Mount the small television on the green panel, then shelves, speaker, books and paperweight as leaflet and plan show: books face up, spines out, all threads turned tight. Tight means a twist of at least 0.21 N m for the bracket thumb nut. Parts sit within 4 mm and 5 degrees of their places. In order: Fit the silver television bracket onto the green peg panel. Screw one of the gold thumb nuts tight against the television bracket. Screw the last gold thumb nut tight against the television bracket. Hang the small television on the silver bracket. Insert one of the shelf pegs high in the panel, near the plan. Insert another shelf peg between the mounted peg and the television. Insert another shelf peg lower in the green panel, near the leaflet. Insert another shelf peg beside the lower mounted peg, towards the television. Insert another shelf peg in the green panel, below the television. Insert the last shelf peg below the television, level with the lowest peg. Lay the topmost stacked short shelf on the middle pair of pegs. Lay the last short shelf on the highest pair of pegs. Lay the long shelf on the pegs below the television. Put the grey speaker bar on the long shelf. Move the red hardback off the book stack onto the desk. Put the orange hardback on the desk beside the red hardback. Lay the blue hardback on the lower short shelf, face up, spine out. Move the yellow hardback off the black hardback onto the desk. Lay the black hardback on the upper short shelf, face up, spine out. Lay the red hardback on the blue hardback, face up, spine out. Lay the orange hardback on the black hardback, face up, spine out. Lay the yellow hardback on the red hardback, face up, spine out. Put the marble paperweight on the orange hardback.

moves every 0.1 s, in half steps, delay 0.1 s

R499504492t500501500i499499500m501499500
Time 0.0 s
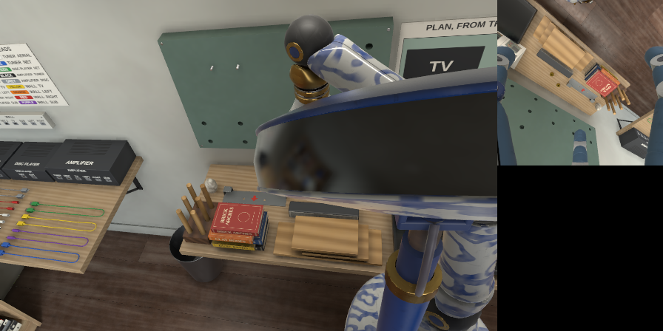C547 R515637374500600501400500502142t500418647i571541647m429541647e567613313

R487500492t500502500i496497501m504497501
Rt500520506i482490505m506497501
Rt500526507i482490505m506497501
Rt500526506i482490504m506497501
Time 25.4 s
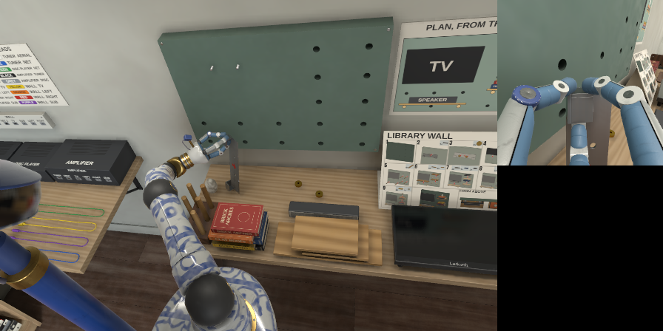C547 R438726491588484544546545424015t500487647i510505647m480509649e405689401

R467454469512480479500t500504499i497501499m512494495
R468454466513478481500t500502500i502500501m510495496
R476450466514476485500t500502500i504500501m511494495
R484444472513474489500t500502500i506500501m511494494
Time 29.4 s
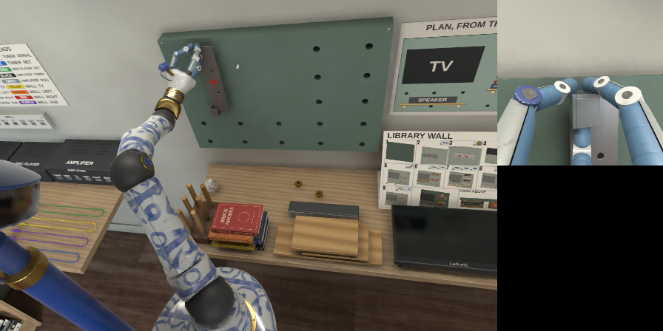C547 R435638503545455578585547478007t500488647i511505647m493508643e413638378

R503494501t500503499i498503497
R503492501t500506498i496504498
R501494502t500508497i494505499m512492492
R498494501
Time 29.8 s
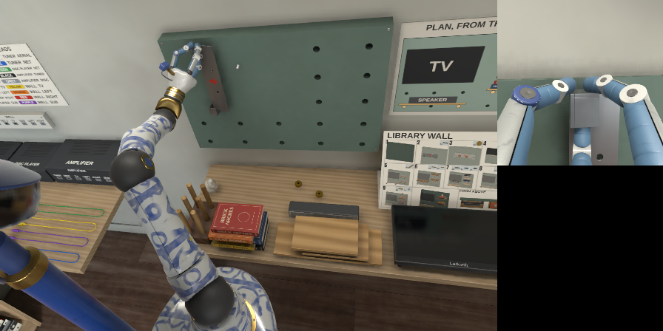C547 R435638503545455578585547478009t500486648i512506645m494507643e414638378

R499498503
R501500502
hold
hold
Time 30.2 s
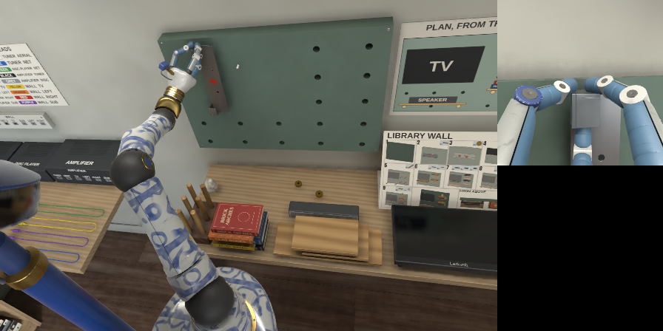C547 R435638503545455578585547478009t500488647i512507646m494509643e414638378

hold
R499496503501502497500
R499496504
R499498504
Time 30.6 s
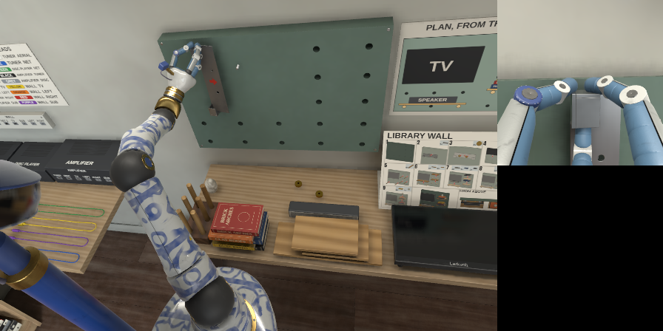C547 R434638504545455577586547477009t500488647i512507646m494509643e413638378

R501502502
R503502501
R507502502
R509498501
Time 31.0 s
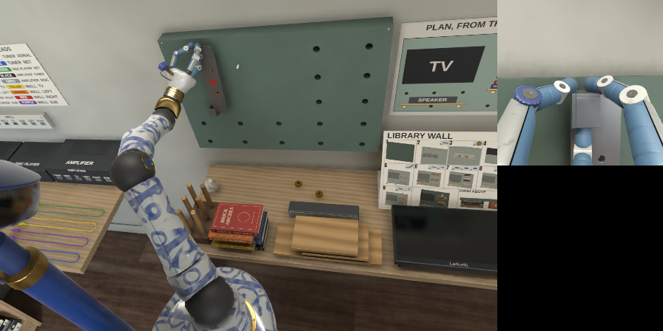C547 R434638504545455577586546477009t500488647i512507646m494509643e413639379

R509496501t500501499i497498500
R506492500t500502498i495497500
R504490501t500503497i493496500
R501490502t500507496i491497499
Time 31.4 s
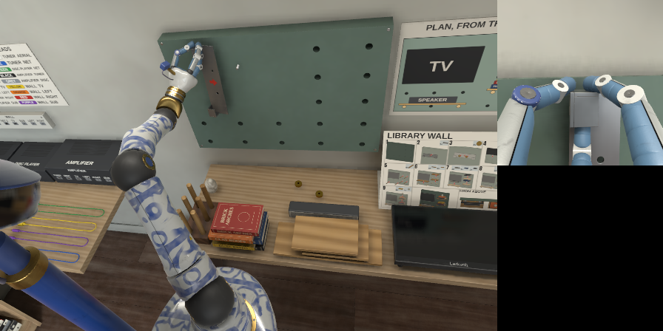C547 R436638504545455577585547477009t500485648i512505648m494507643e414639379

R497494503t500510495i490499497
R497498503t500513494i491502495
R499502503e491506503
hold
